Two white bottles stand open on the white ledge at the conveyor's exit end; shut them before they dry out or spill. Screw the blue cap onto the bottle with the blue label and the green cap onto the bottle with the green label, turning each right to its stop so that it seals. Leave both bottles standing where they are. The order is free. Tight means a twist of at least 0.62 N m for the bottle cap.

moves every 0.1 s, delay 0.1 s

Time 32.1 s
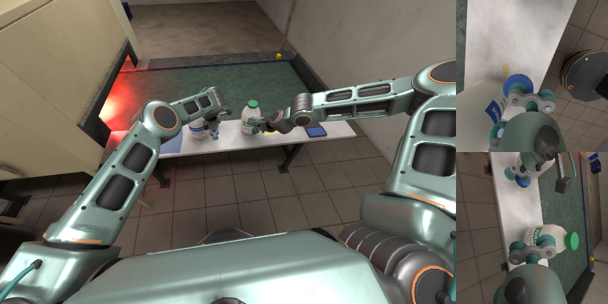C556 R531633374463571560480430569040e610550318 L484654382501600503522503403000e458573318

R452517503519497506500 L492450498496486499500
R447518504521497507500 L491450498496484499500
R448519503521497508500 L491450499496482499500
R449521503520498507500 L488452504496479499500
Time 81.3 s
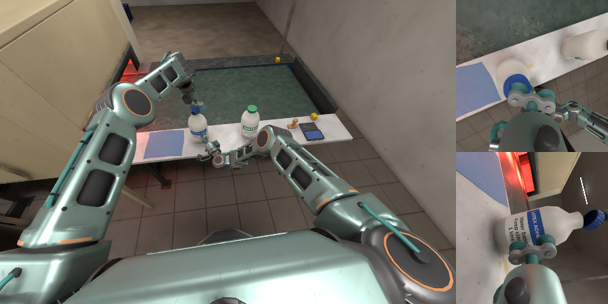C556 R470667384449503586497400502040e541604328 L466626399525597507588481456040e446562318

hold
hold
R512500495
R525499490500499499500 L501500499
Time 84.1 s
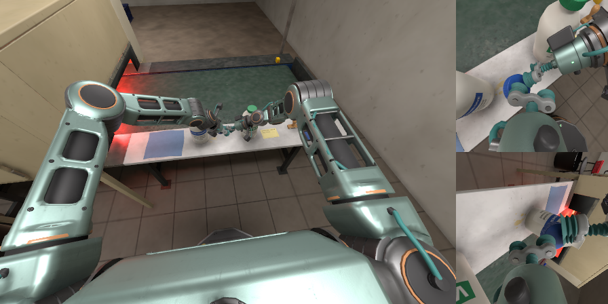C556 R503657390422560518438433459040e555569335 L496649381535583544574504433040e430561317

L500500500
hold
hold
R498499499
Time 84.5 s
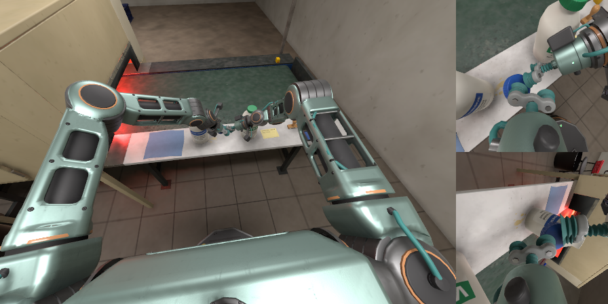C556 R503657390422560518438433459040e555569335 L496649381535583544574504433040e430561317

R496498498
R495498498
R495498499
R495499499
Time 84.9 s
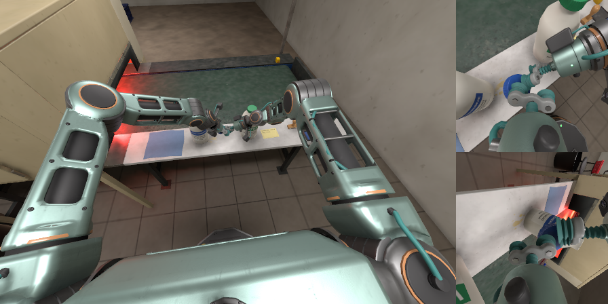C556 R501657390422560518438433459040e554568335 L496649381535583544574504433040e430561317

R496500500500500500460
R497501500
R498501500
R498501500
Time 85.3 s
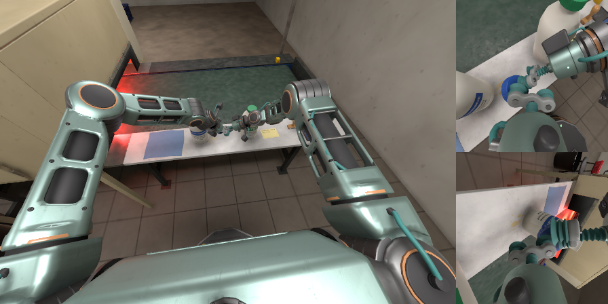C556 R500657390422560518438433459000e553568335 L496649381535583544574504433040e430561317

R498501500
R498501500
R499501500
R499501500
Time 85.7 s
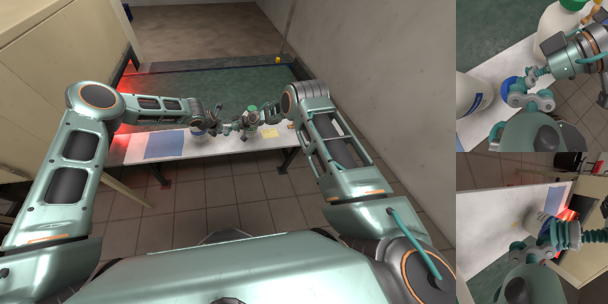C556 R499657390422560518438433459000e553569335 L496649381535583544574504433040e430561317

R499501500
R499501500
hold
hold
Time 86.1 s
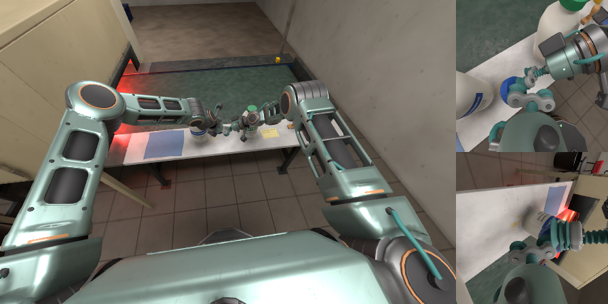C556 R498658390422560518438433459000e552569335 L496649381535583544574504433040e430561317

hold
hold
R501498500 L499500500499498504500
R503497499 L499500500499496508500
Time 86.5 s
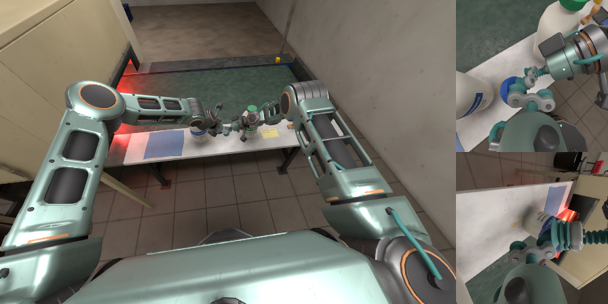C556 R499658390422560518438433459000e552569335 L495649381535583544574504433040e430561317

L499500500499496510500
L499501499499496510500
L498501499499496508500
L498500500499497506500
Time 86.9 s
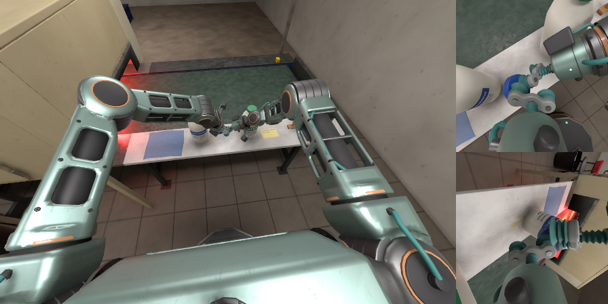C556 R499657390422560518438433459000e552568335 L495650381520587544577514438040e437559318

R498498499
R497496498
R497497499
R497499500
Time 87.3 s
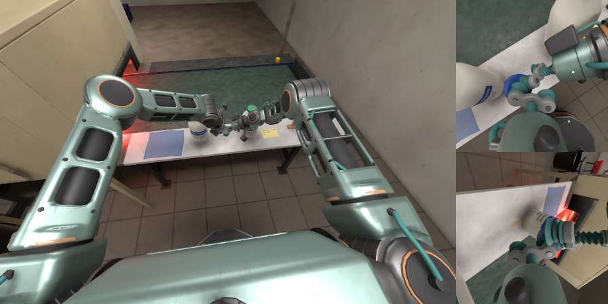C556 R499656389422560518438433459000e552567334 L494649381516588544578516439040e441558317

hold
R499501500
R499501500
hold
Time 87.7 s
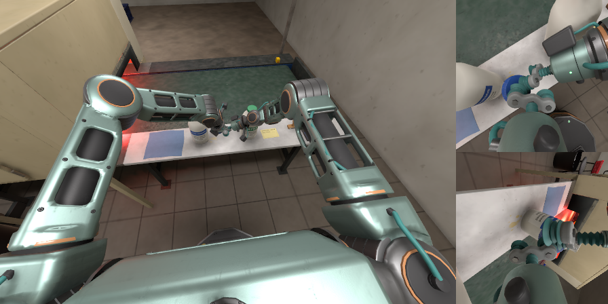C557 R498656389422560518438433459000e552568334 L495649381516588544578516439040e441558317

R498500500
hold
hold
hold
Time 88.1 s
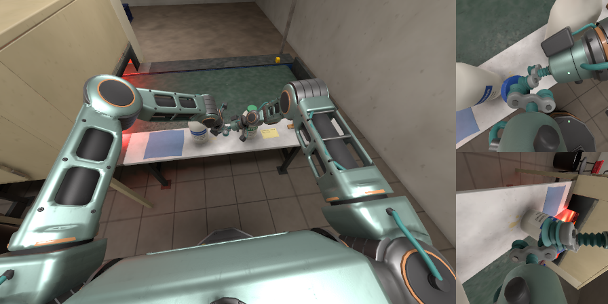C556 R498656389422560518438433459000e552568334 L495649381516588544578516439040e441558317

hold
hold
hold
R501501500500500500540
